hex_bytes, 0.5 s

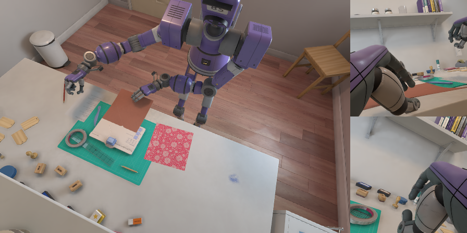R -492 803 553, -15 72 -68, -42 -67 -61, 11, tips 17 28 107, 18 65 108, 6 43 75, -10 40 66. L -193 902 623, -76 56 -32, 26 72 64, 21, tips 15 -26 125, 21 -61 126, 4 -63 125, -12 -65 122. Camera 944, 6 88 48, 100 -7 0

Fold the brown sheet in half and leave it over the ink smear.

800800800800800800E3780080080080080080080080080080080080085276B78E800800800FA87F579F801800880803800865801800865801
